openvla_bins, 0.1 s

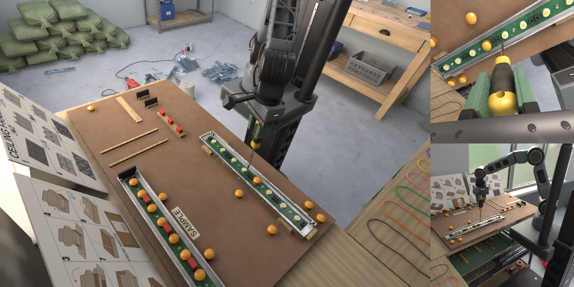R 121 -40 699, -9 70 71, -37 -68 63, 31. Base. Camera 680, 9 -70 -71

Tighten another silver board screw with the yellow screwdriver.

131 129 126 132 98 98 58 128 128 128
